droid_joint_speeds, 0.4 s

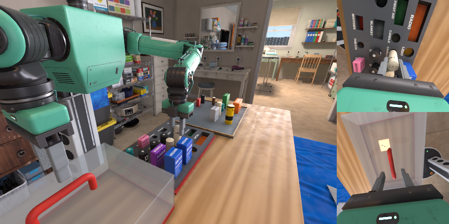R joints 86 97 -87 131 -90 89 -42, 364 -461 409, 0 1 -100, -97 25 0, 46. L joints 82 9 -99 98 80 -81 -14, 486 -76 293, 0 0 -100, 97 -25 0, 29. Torso joints 662. Camera 627 -613 608, -29 88 -39, 95 31 -1

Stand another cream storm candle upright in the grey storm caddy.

[0.00, 0.00, 0.00, 0.00, 0.00, 0.00, 0.00, 0.58, -0.02, -0.02, -0.02, -0.03, -0.02, 0.00, 0.00, 0.77, 0.000]
